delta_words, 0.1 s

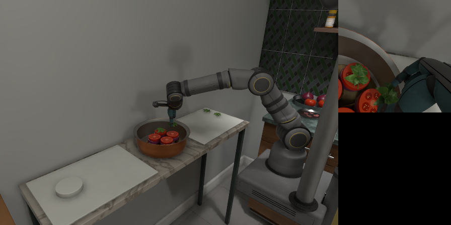R 23 472 980, 0 100 1, 8 -1 100, 22, tips 13 15 104, 13 62 105, 5 37 58. Base. Camera 586, 1 40 92, 100 -2 0

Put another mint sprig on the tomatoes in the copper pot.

R down 3 close 15t500504499i500496499m500500500 B500500500
